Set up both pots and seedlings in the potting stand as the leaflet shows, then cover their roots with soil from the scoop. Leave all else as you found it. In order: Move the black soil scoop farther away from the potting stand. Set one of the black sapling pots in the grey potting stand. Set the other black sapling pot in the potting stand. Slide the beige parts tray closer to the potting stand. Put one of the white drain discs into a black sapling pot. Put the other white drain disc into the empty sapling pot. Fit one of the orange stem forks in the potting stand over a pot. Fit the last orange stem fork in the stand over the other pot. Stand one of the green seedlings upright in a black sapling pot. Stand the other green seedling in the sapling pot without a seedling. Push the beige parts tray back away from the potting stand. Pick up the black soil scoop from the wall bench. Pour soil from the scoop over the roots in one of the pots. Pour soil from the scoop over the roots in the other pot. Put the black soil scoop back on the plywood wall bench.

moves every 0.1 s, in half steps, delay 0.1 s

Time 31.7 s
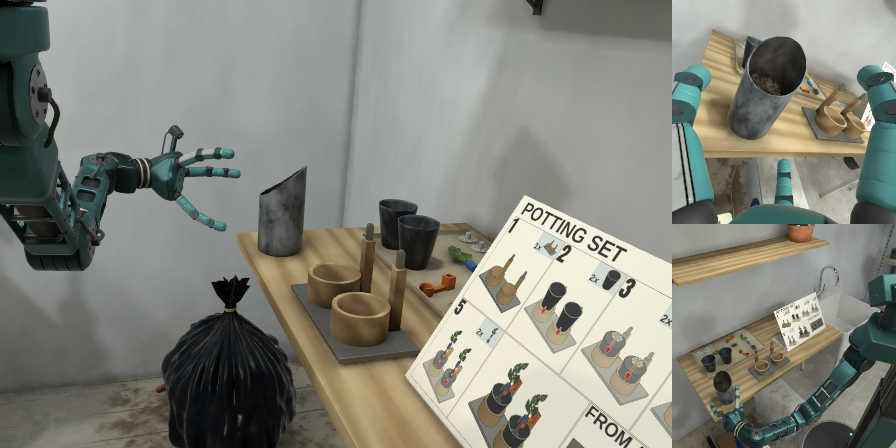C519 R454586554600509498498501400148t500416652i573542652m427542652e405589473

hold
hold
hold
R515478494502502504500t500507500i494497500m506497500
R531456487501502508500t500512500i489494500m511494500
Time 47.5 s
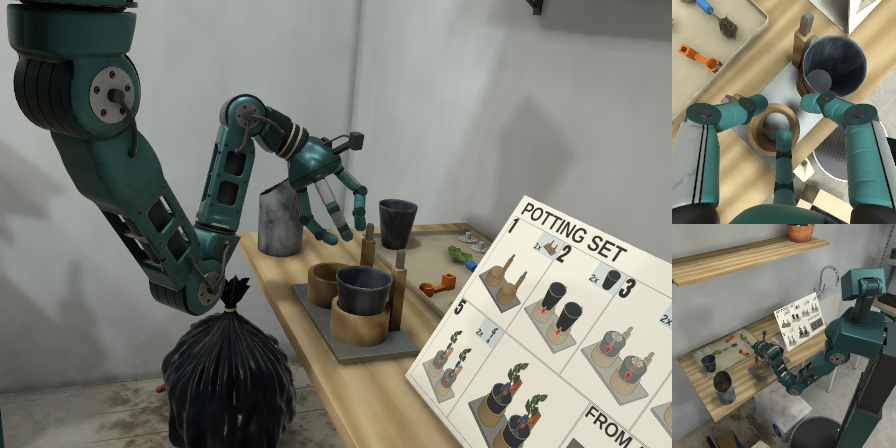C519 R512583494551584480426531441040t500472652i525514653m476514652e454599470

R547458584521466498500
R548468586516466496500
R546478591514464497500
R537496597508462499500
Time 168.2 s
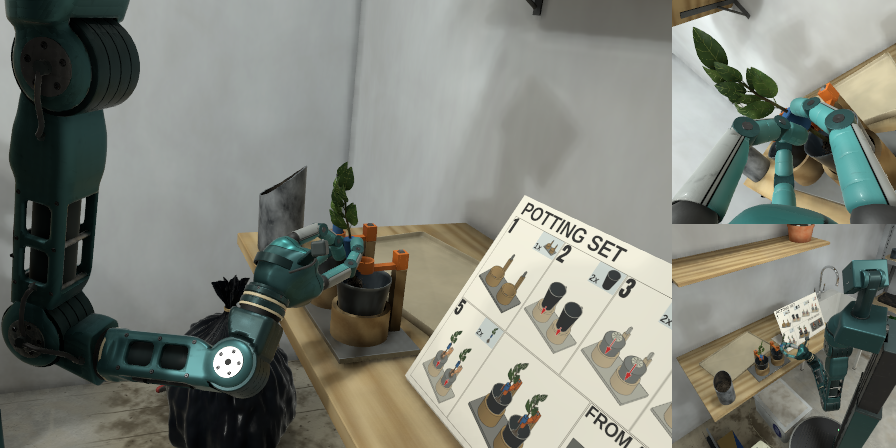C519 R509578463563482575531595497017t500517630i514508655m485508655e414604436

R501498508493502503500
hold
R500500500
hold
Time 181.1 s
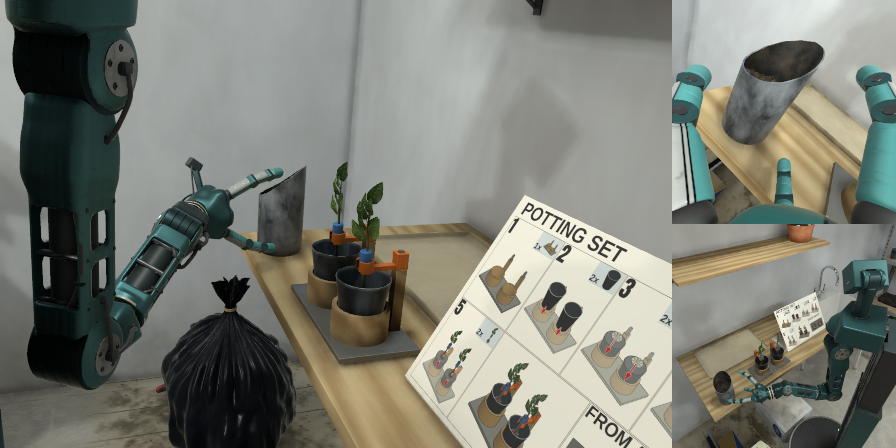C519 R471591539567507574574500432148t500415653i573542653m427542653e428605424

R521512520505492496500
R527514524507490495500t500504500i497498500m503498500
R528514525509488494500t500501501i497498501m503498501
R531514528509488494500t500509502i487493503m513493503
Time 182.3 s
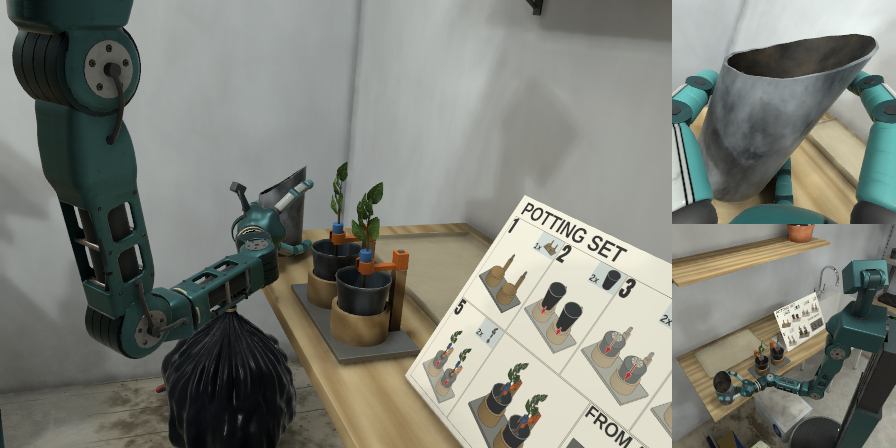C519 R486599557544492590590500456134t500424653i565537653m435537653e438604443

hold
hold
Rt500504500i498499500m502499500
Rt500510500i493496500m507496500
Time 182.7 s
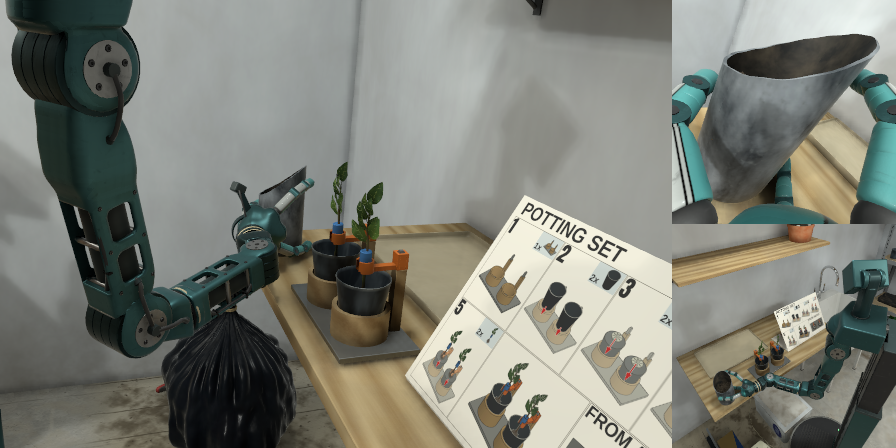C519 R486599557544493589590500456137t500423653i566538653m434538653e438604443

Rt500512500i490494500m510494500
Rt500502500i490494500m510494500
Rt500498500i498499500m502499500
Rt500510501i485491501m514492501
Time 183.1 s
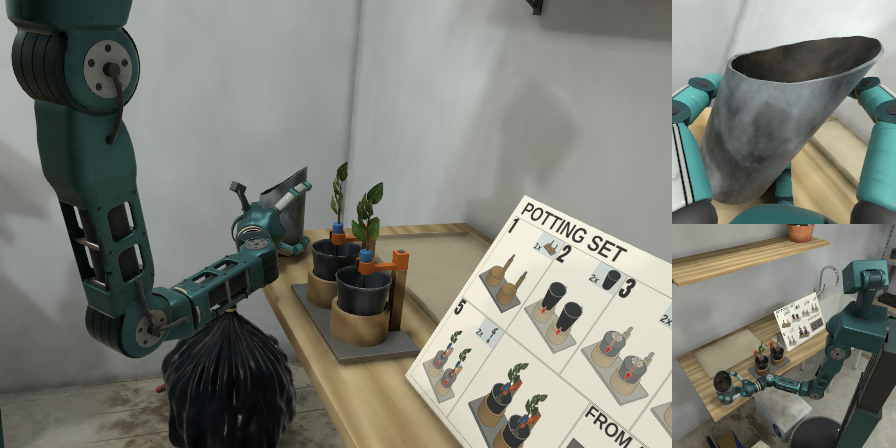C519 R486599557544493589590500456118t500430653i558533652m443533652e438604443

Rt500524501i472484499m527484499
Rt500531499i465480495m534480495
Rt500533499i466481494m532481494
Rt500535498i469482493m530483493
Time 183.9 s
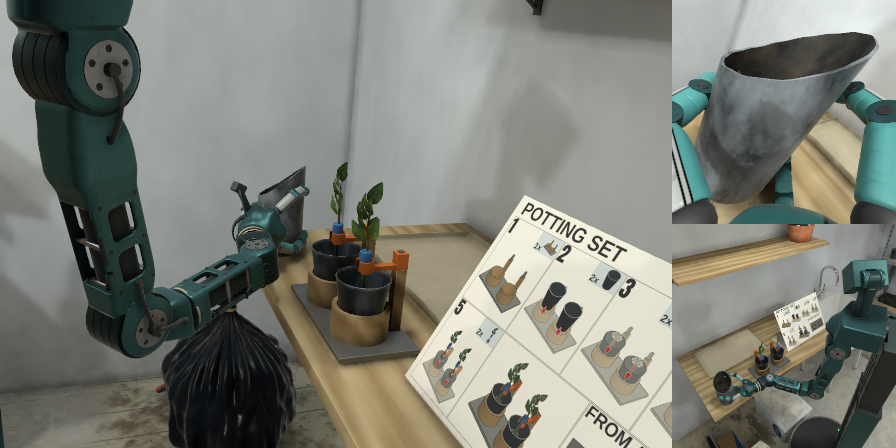C519 R486599557544493589590500456103t500427651i547527653m454526653e438604443

Rt500520502i494496499m505497499
Rt500518502i495497499m504498499
Rt500517502i497498500m502499500
Rt500516502i498499500m501499500
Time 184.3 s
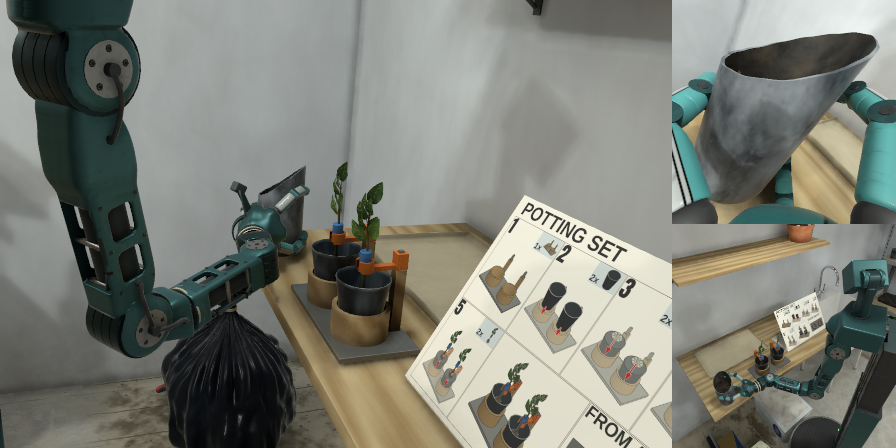C519 R486599557544493589590500456105t500427651i548528653m453527653e438604443

hold
Rt500515502i498499500m500500499
Ri499499500
hold
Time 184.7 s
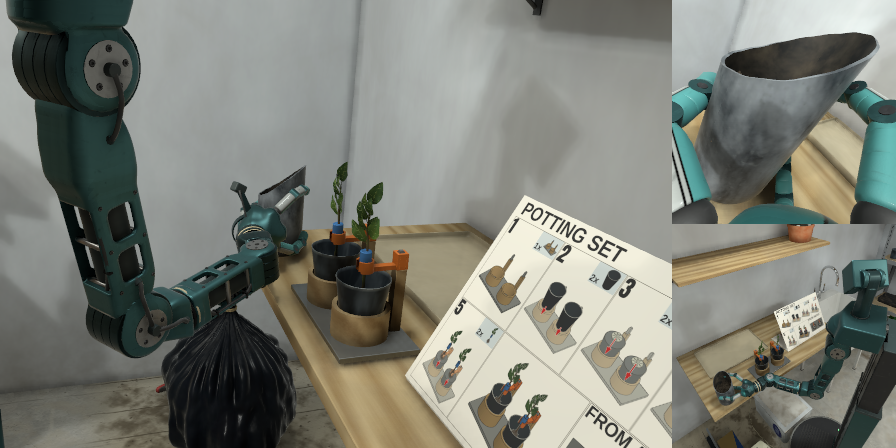C519 R486599557544493589590500456106t500427651i548528653m452527653e438604443

hold
Rt500514502
Ri499500500
hold
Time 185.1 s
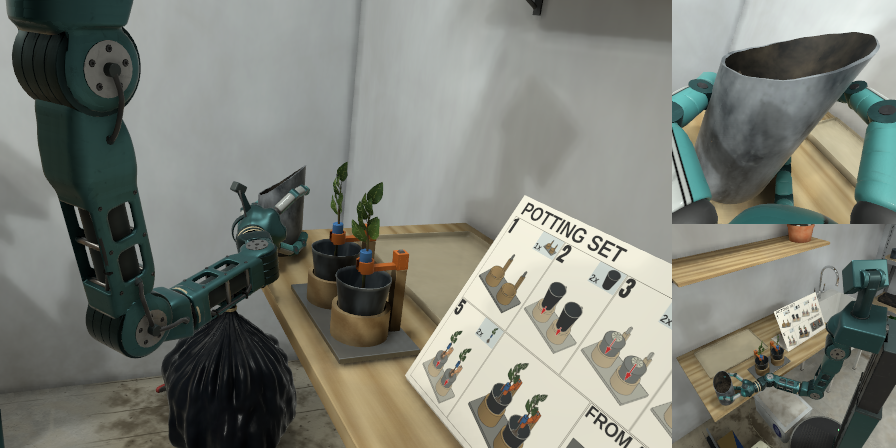C519 R486599557544493589590501456107t500427651i548528653m452528652e438604443

hold
Rm500500501
R499494498
R500484500e500486500
R500470500m501500500e501470502
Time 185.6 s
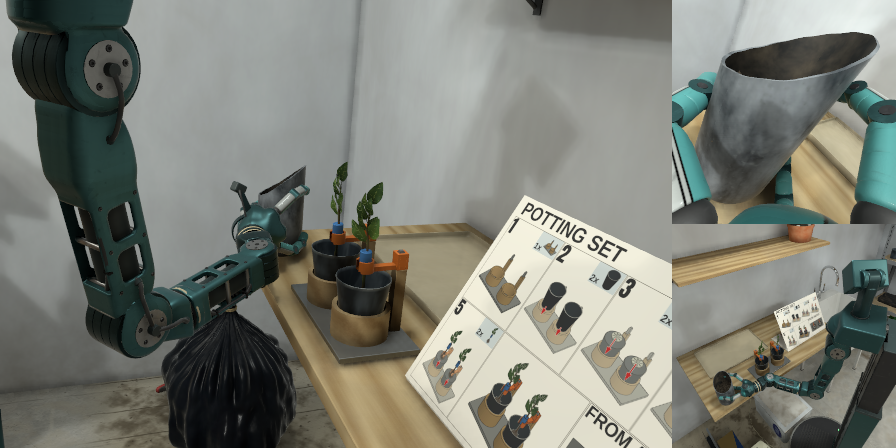C519 R486599557544493589590501456107t500427651i549528653m451528653e438604443

R500454500e503458501
R499444498e501456502
R499438498e501456502
R499444498e501458502
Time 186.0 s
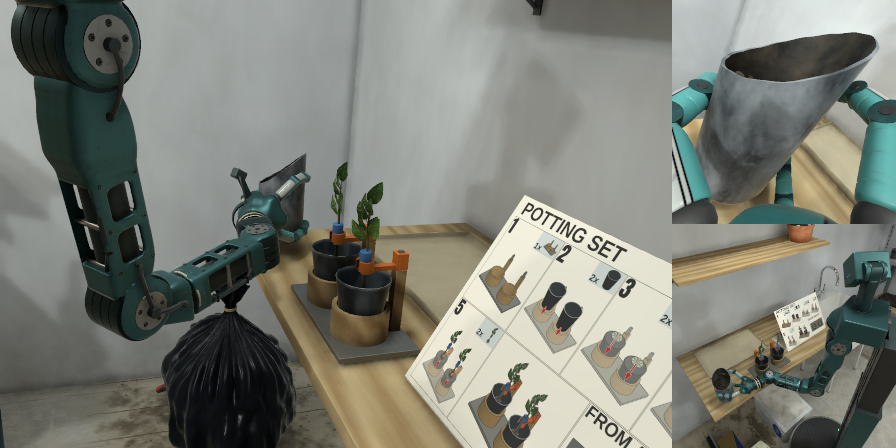C519 R486591557544493589590500456107t500427651i549528653m451528653e438596443

R500452500e501458502
R500456500e501458502
R499454498e501458502
R499456498e500458500
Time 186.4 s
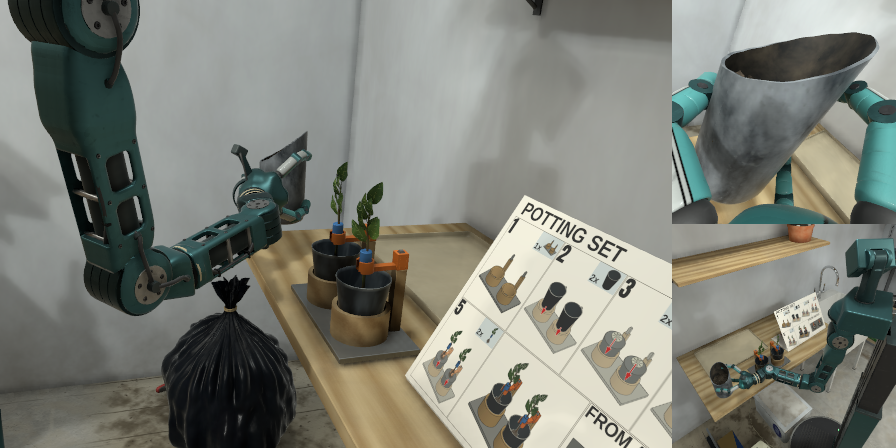C519 R486580557544493589590500456107t500427651i549528653m451528653e438587443

R499458498e500458500
R499458498e501458502
R499456498e501458502
R499454498e501458502
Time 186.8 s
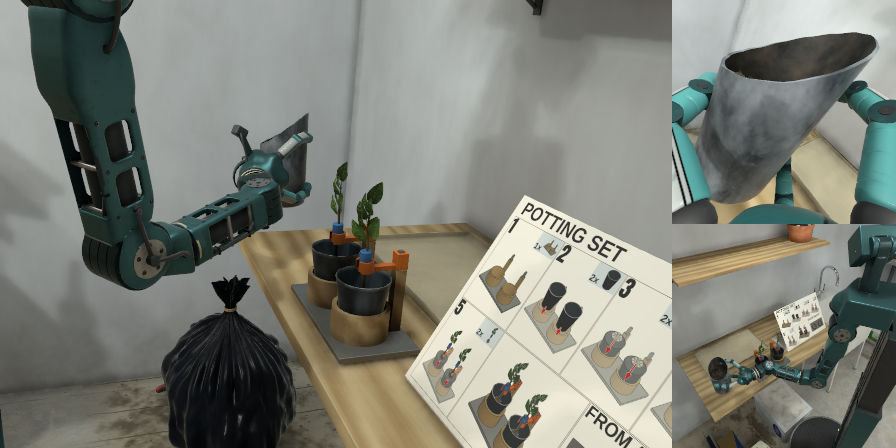C519 R486572557544493589590500456107t500427651i549528653m451528653e438578443

R499454498e501458502
R499454498e501458502
R499456498e501458502
R499458498e501458502
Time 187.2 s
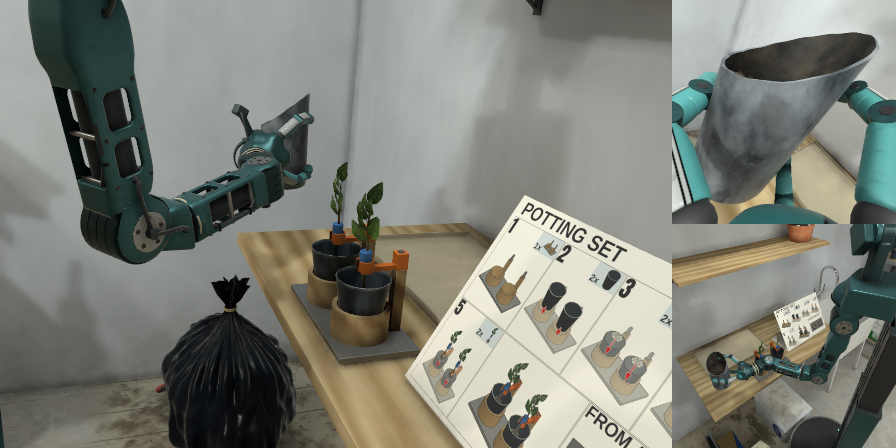C519 R486562557544493590590500456107t500427651i549528653m451528653e438569443

R499466498e501458502
R499476498e501468502
Re501484502
hold
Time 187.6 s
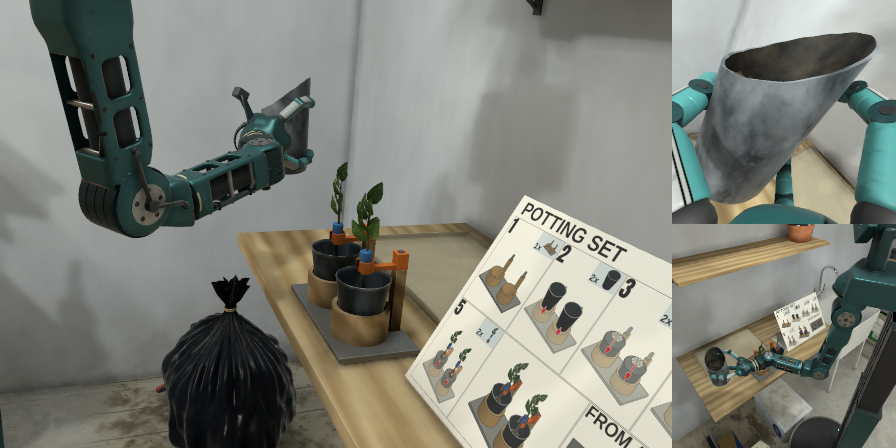C519 R486555557544493589590500456107t500427651i549528653m451528653e438560443

R500496500
hold
hold
B499500500
B492500500
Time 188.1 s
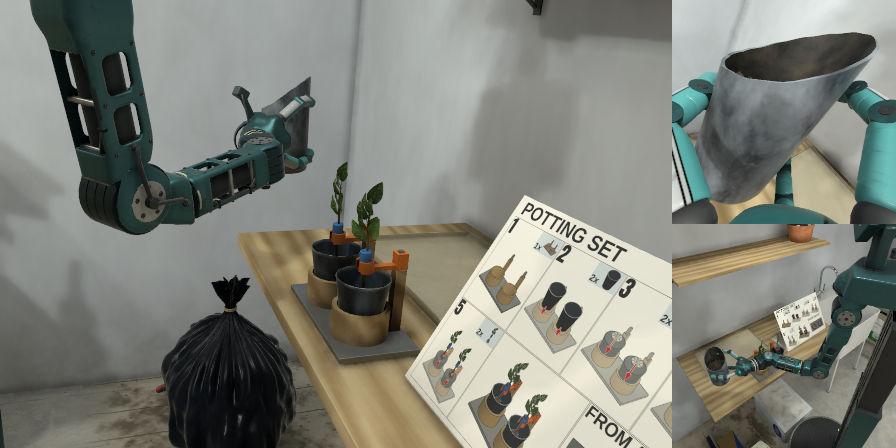C519 R486555557544493589590500456107t500427651i549528653m451528653e438560443

B478500500
B463500501
B451500502
B445500503
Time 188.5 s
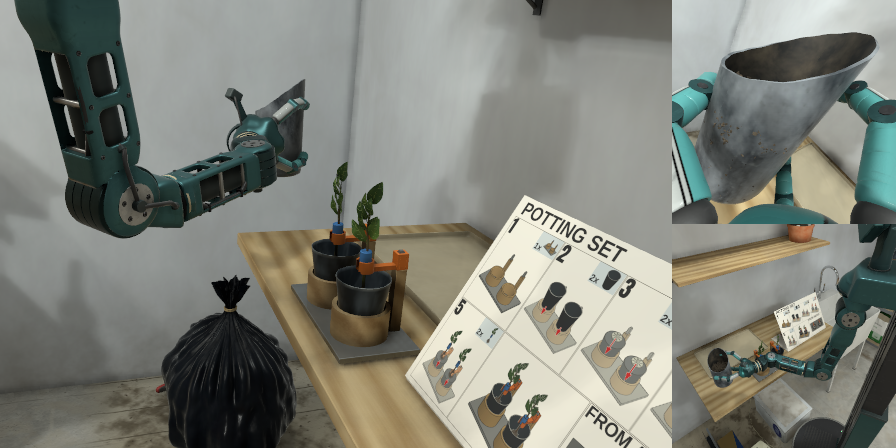C519 R482556552544494589590500456107t500427651i549528653m451528653e432560437

B443500503
B447500502
B456500501
B470500501
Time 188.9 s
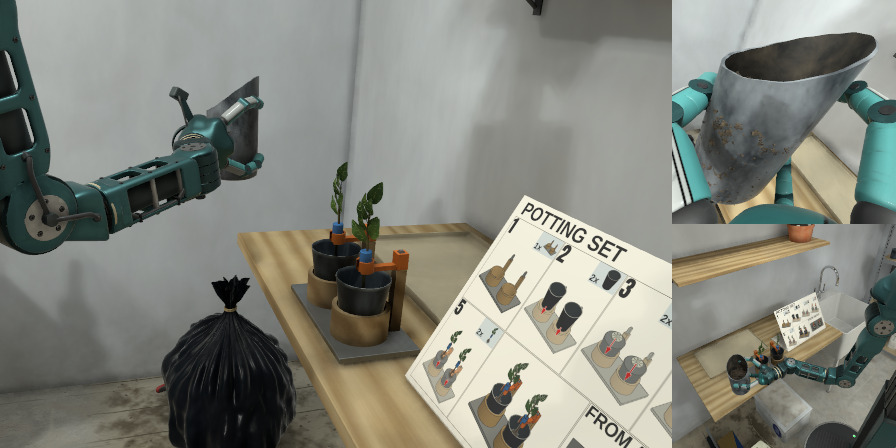C519 R461555534544493590590500456107t500427651i549528653m451528653e415560421

B485500500
hold
hold
hold
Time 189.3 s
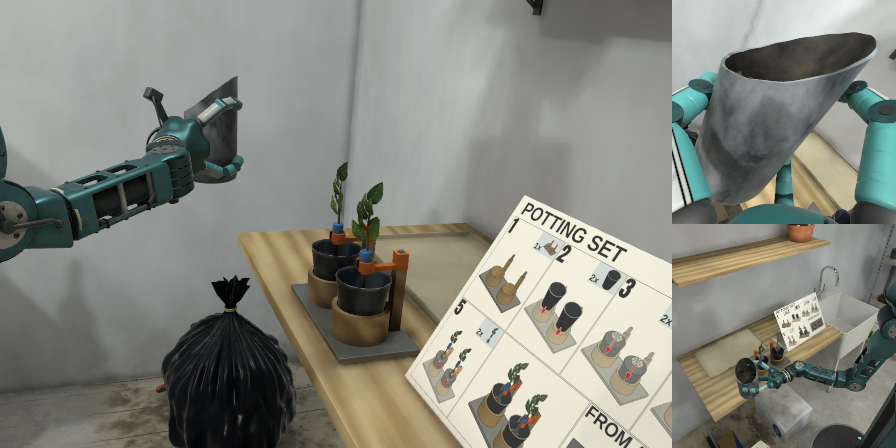C519 R455555528544493590590500456107t500427651i549528653m451528653e409560415

R499496498501498502500
hold
hold
hold
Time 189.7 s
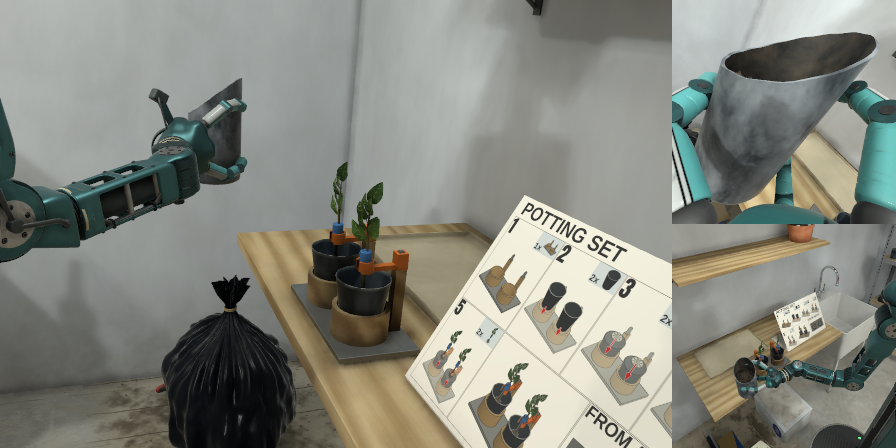C519 R456555529543493590590500457107t500427651i549528653m451528653e409560415

hold
R503508501490500502500
R506516500478502505500t500519502i492496499m508495499
R511522495470506506500t500529501i481489497m520489497
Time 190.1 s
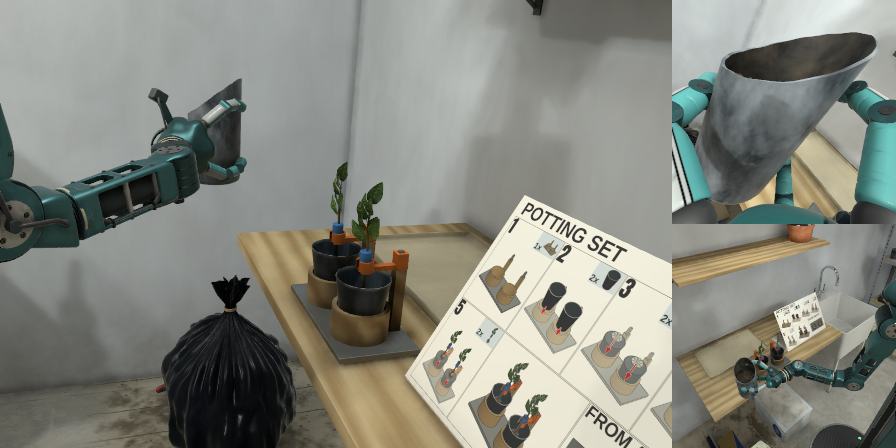C519 R457556529543496590590499457107t500427651i549528653m451528653e409560415

R518526491464510508500t500538499i469483493m531482493
R523530486463514509500t500541498i468481492m532481492
R526528485463518511500t500539499i471483493m528484493
R524528484466520512500t500537499i474485494m524486494
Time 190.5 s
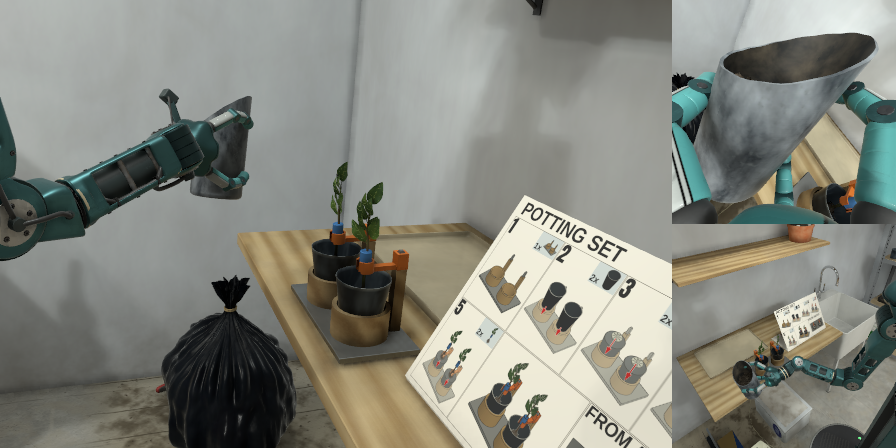C519 R460563527549521585587492452102t500427651i546526653m456526653e410560417

R522526480468524511500t500535500i477487496m521488496
R521522476470526510500t500533501i480489497m518490497
R519518477472528511500t500531501i483490497m516491497
R517516478475532512500t500529502i484491498m514492498
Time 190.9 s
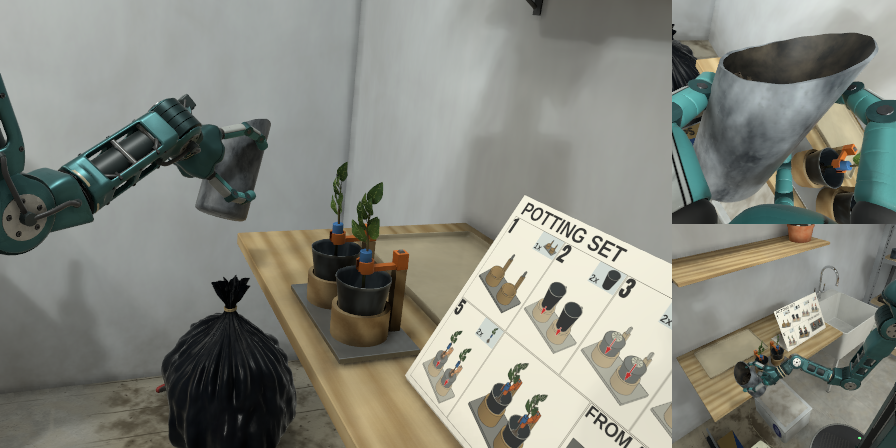C519 R466570523559544568579485440102t500426650i546527653m456525653e411559419

R517516478477534512500t500528501i485492498m513493498
R516514476478534509500i486492498m512493498
R512514476480536508500
R512510476482538509500t500527501i487492498m511493498
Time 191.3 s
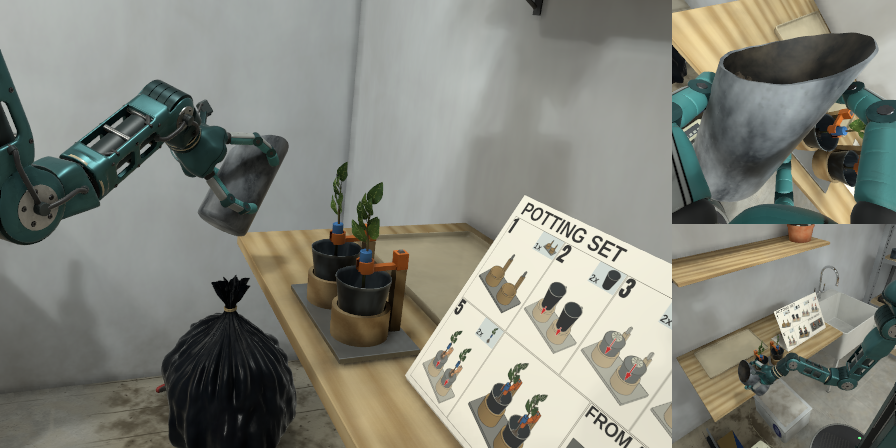C519 R470575518569559543564479426102t500426650i546527653m456526653e412558424

R511508474484538509500
R508508473487538505500
R508508471488540503500t500527502
R505506470488540503500
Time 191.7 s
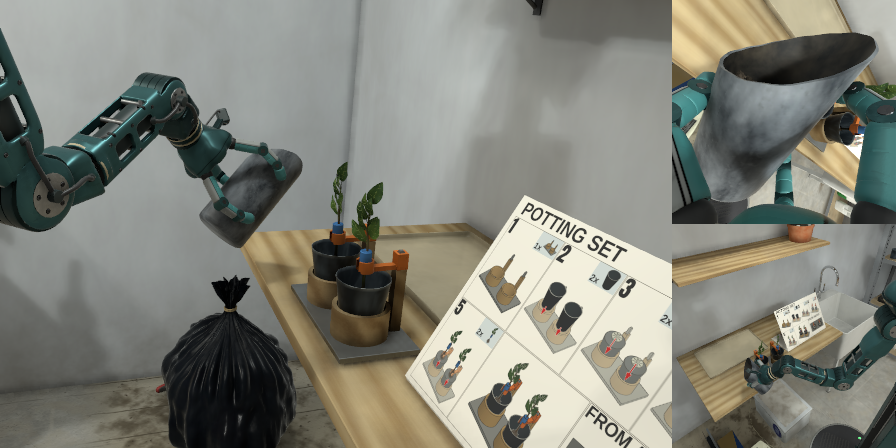C519 R473578511574566515542472414103t500426650i546527653m456526653e412556430

R504506468490540502500
R502506469491540499500
R500506468492540497500
R500504468494540496500
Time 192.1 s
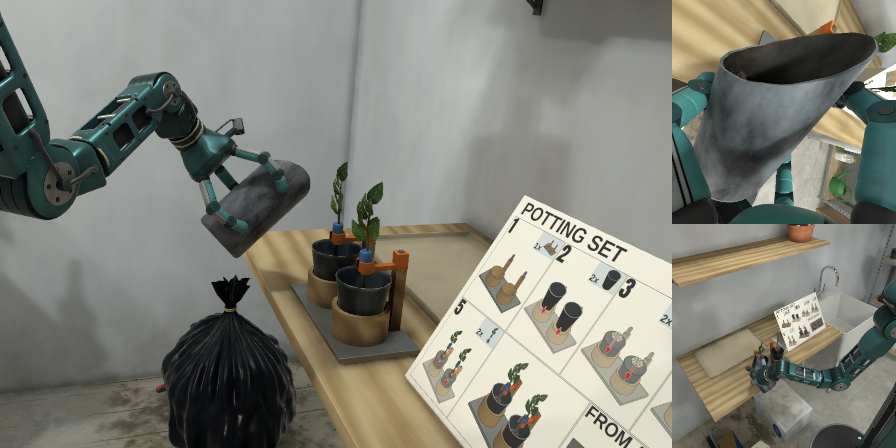C519 R474581504574566487515465408103t500426650i546527653m456526653e412554436

R499502466495540493500
R497500467496540491500
R495500467495540489500
R494498470497538488500
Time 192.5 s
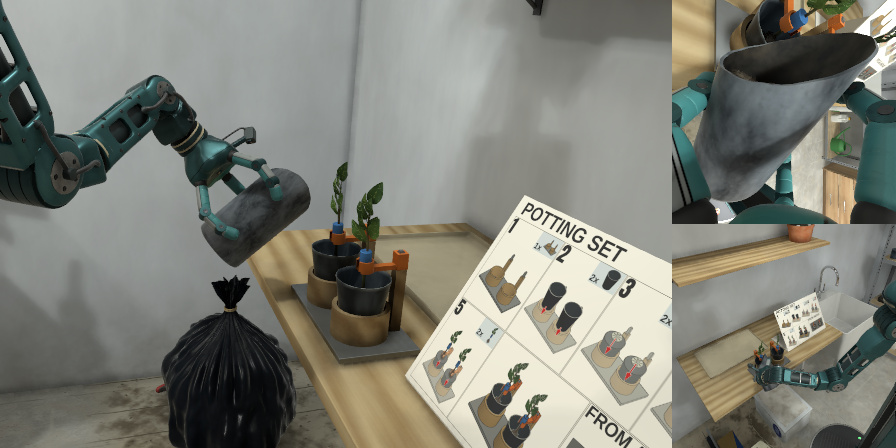C519 R474582496570561462484461409103t500426650i546527653m456526653e412552440

R496496474499534487500
R501496480498528490500
R511496489497522497500
R521500498493516503500
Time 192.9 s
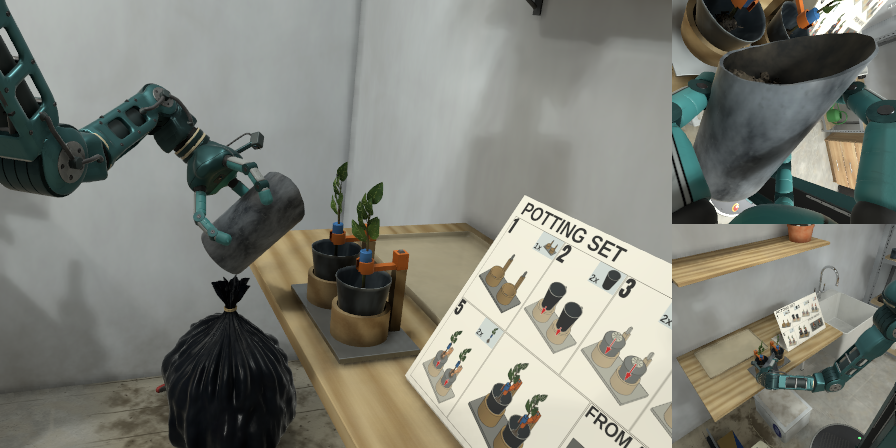C519 R473582490563554444458462417103t500426650i546527653m456526653e412550445

R525502503492512507500
R526502505494510511500
R523500504496508510500
R513498501496504506500
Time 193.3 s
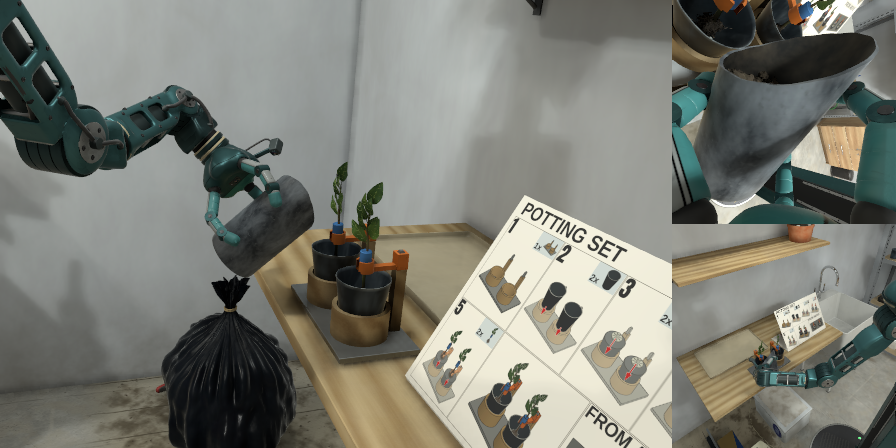C519 R478583490554553434452455425103t500426650i546527653m456526653e417544452

R504498500
hold
R498496501503500501500
hold
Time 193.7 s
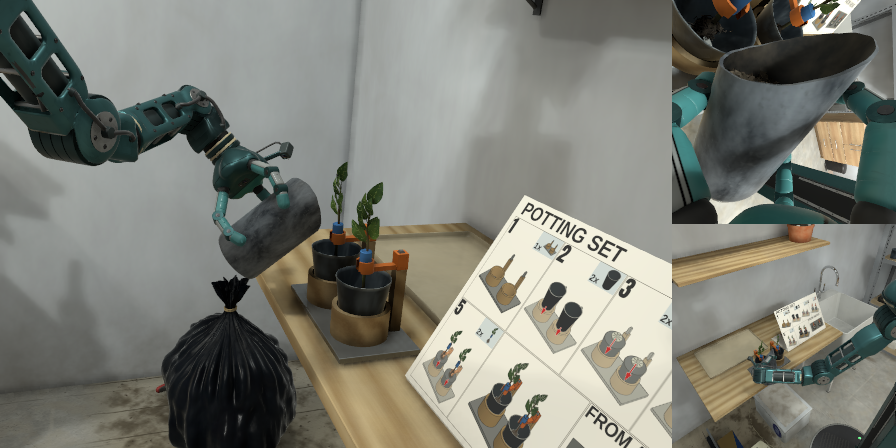C519 R480583490551552432451453427103t500426650i546527653m456526653e419542454

hold
hold
hold
hold
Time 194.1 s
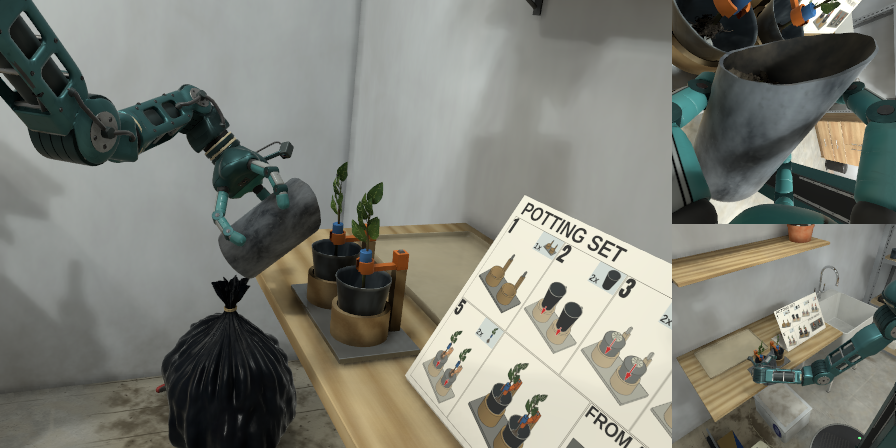C519 R480583490551553432452453426103t500426650i546527653m456526653e419542454

hold
hold
hold
hold
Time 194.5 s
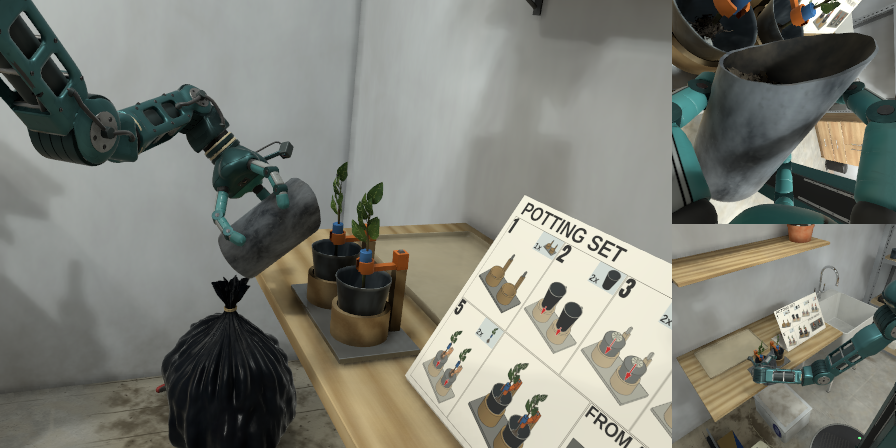C519 R480583490551553432452453426103t500426650i546527653m456526653e419542454

hold
hold
hold
hold
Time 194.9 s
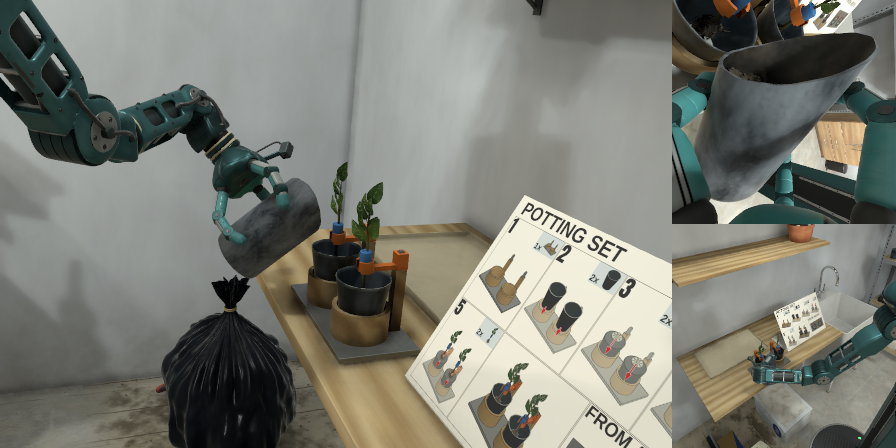C519 R480583490551553432452453426103t500426650i546527653m456526653e419542454

hold
hold
hold
hold
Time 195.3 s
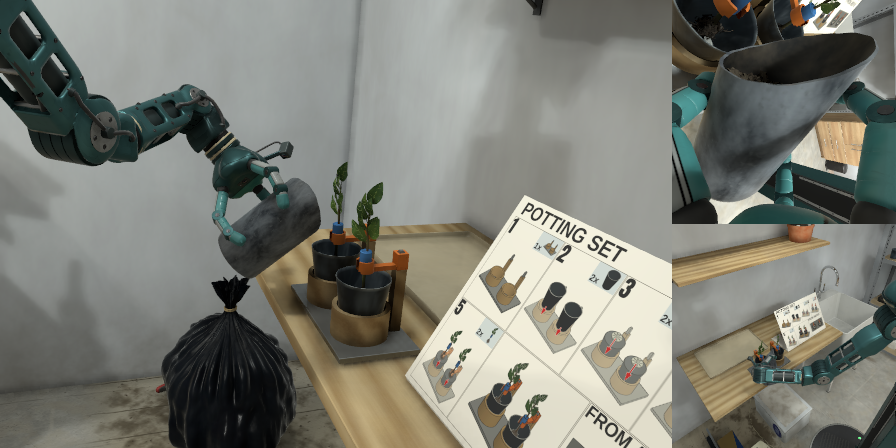C519 R480583490551553432452453426103t500426650i546527653m456526653e419542454

hold
hold
hold
hold
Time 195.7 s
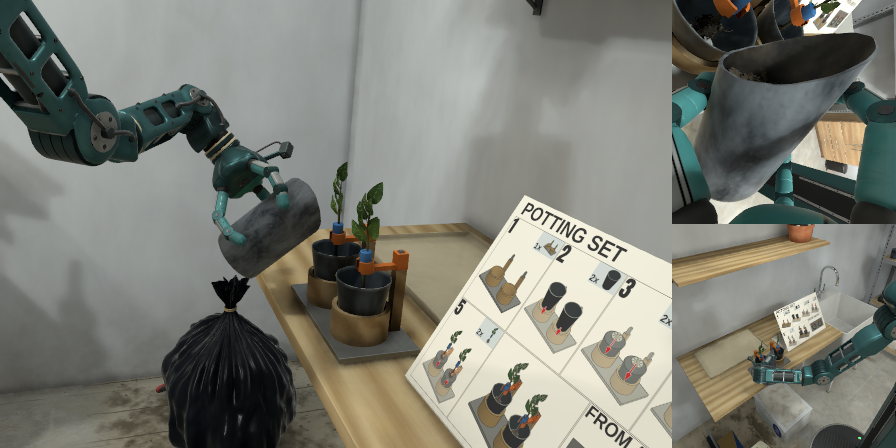C519 R480583490551553432452453426103t500426650i546527653m456526653e419542454

hold
hold
hold
hold
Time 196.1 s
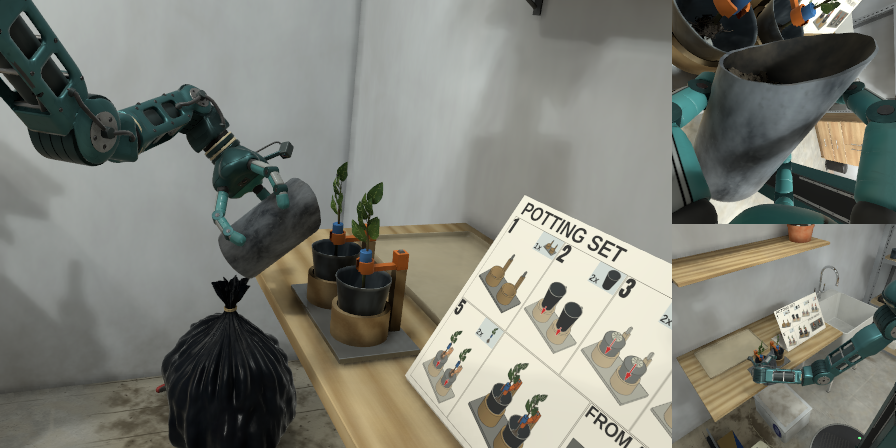C519 R480583490551553432452453426103t500426650i546527653m456526653e419542454

hold
hold
hold
hold
